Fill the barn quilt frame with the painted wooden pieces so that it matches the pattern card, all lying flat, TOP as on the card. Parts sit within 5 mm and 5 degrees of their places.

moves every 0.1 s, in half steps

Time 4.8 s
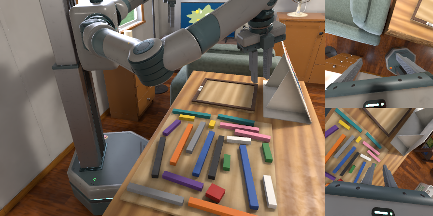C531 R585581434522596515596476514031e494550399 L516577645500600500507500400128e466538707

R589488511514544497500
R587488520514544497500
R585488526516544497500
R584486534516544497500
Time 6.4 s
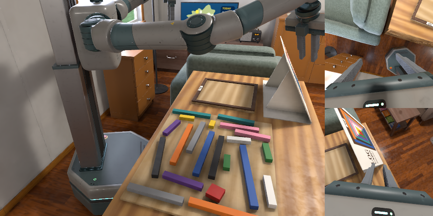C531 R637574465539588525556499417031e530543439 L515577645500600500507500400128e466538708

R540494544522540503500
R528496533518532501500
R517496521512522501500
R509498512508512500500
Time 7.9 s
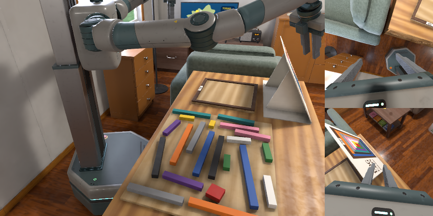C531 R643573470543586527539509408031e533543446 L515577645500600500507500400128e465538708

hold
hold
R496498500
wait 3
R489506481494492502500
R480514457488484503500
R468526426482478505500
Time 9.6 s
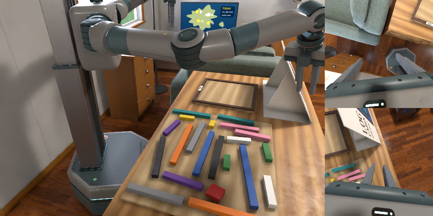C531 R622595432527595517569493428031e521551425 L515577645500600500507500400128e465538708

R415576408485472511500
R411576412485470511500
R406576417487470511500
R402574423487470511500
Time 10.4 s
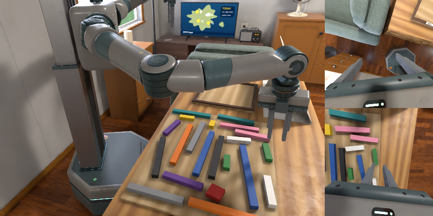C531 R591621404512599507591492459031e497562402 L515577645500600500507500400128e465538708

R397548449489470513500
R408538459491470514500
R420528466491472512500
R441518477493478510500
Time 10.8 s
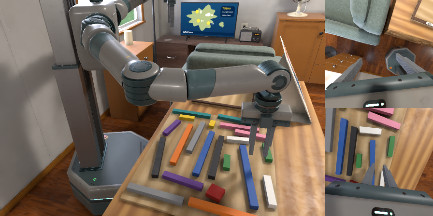C531 R574629396504600502597497476031e486563395 L515577645500600500507500400128e466538708

R457510484494484508500
R476504493498490506500
hold
hold
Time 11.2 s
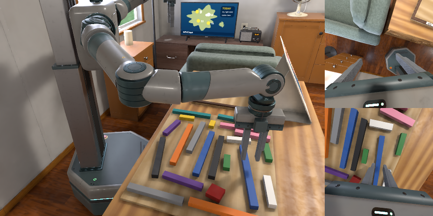C531 R569631394500600500599500483031e484563394 L515577645500600500507500400128e466538707

hold
hold
hold
hold
R500496502
hold
R500496502
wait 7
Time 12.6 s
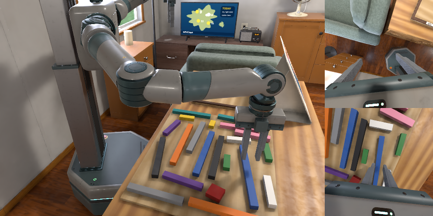C531 R569631394500600500599500483031e484563394 L515577645500600500507500400128e466538707

R496522506
R495546510
R495556510
R496548506
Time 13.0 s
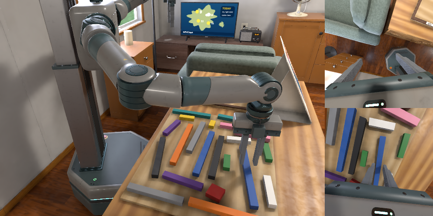C531 R569638395500600500599500484031e484565394 L515577645500600500507500400128e466538708

R496534502500498498500
R498524500
hold
R498504500
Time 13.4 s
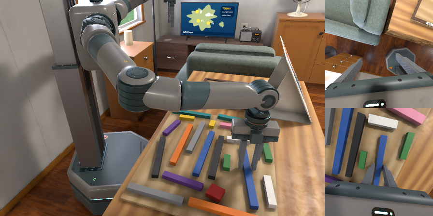C531 R569643395500600500599500484031e483567394 L515577645500600500507500400128e466538707

hold
R498498502500500500488
hold
hold
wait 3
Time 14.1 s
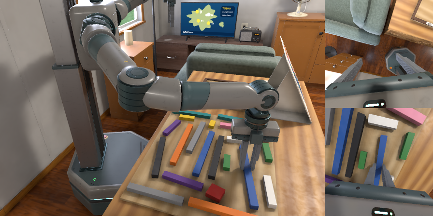C531 R569643395500600500599500484021e484567394 L515577645500600500507500400128e466538707

R498462500
R500426504
R507402524500502500500
R515406549500504500500
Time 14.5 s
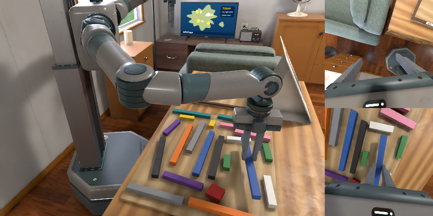C531 R569633396500600500599500484021e483564394 L515577645500600500507500400128e466538707

R524426579500506500500
R531446599500506500500
R538464614500506500500e560494533
R540478622
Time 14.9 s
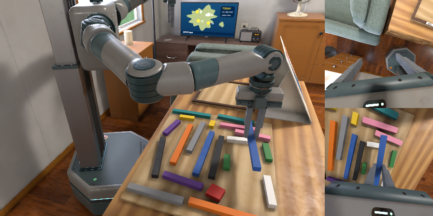C531 R575622414500600500598499480021e490562397 L515577645500600500507500400128e466538707

R540486624500506500500
R540494624
R540496624502506500500
R541498626502506500500
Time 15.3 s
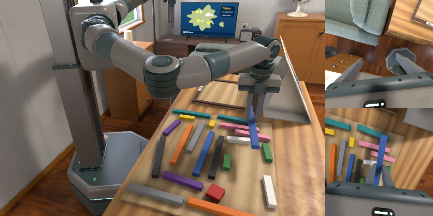C531 R582622433500600500597500478021e501563405 L515577645500600500507500400128e466538707

R541498626502506500500
R541498626500506500500
R540498624
R542496624500504500500
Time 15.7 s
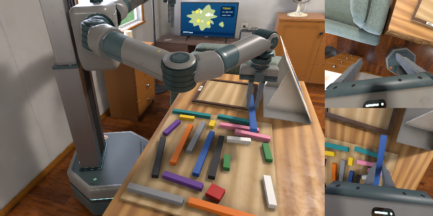C531 R590622458500600500597500474021e513565417 L515577645500600500507500400128e466538707

R540498624500506500500
R541498626
R541498626500506498500
R540498624500506498500
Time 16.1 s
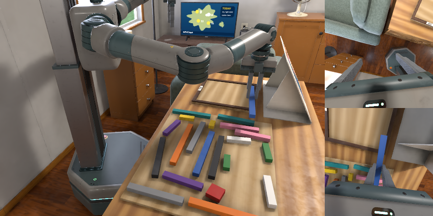C531 R596622477499600500596501471021e525565432 L515577645500600500507500400128e466538707

R540498624500506498500
R540498624502506498500
R540498624
R540500622500504498500
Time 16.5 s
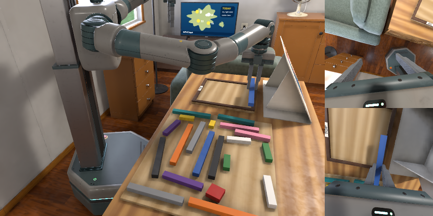C531 R604622501500600500595500467021e534565450 L515577645500600500507500400128e466538707

R540502620500504498500
R538504614500506498500
R533504600500506498500
R526506583500506498500
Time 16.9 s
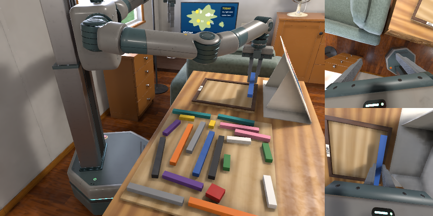C531 R611623521500600500593500464021e540563471 L515577645500600500507500400128e466538707

R519504559
R512502539
R505500520500502498500
hold
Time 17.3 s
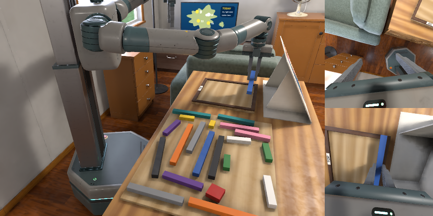C531 R613624528500600500593500463021e542562481 L515577645500600500507500400128e466538707

hold
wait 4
R498498496
hold
hold
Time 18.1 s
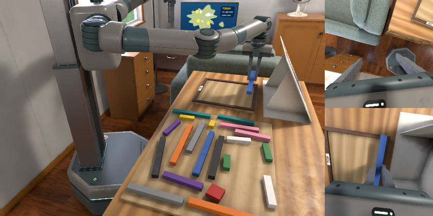C531 R613624528500600500593499462021e542563481 L515577645500600500507500400128e466538707

hold
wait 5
R502532494508500500500
R505566490514498497500
R505580490
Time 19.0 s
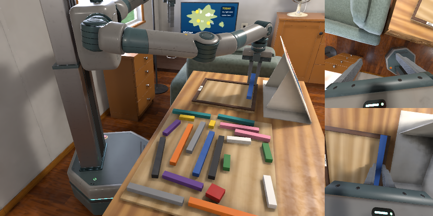C531 R614631527501600504593501463021e541566479 L515577645500600500507500400128e466538707

R504564494508500498500
R500542498
R496526498
R494514494
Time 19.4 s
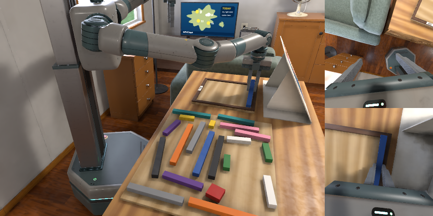C531 R614638527502600506593501463021e540571478 L515577645500600500507500400128e465538708

R496506492
R496504492496500500500
R498508496494500502500
R498510498492500502500
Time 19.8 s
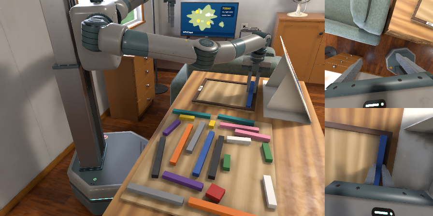C531 R614640526501600504593501463021e540572478 L515577645500600500507500400128e465538708

R500510498492500502500
R500506496492500502500
R502504496
hold
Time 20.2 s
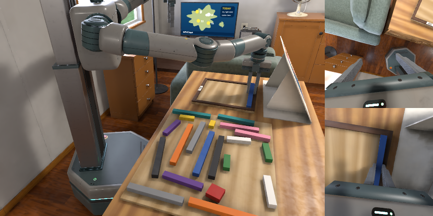C531 R615641526499600500593501463021e541571483 L515577645500600500507500400128e466538707

R500502496
hold
hold
R500500498500500500506
hold
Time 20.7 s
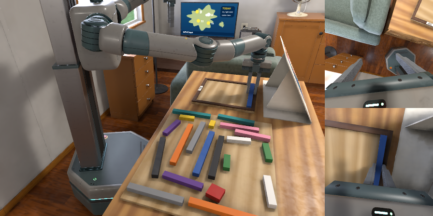C531 R615642526499600500593501463027e541571484 L515577645500600500507500400128e466538707

hold
hold
R496486498
R496464498500500498500
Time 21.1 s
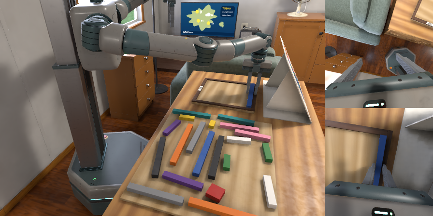C531 R615642526499600500593501463027e541571484 L515577645500600500507500400128e466538707

R485446479
R461440446
R435448411500500500503
R420460392
